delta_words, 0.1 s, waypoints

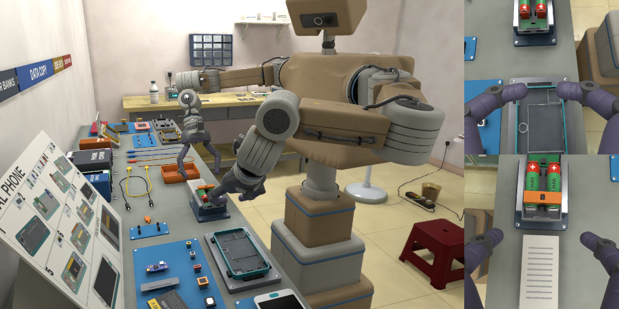R -92 374 932, 18 82 -54, -95 0 -32, 82, tips 0 -49 146, 0 50 146. L 2 349 692, -21 74 64, 95 0 31, 26, tips 0 22 130, 0 -21 131. Base. Camera 460, 0 32 95, 100 0 0

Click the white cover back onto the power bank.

R left 6 away 18 tipaway 0 close 1t500500500i500499500 L right 0 tipleft 1 open 1i500499500 B500501500
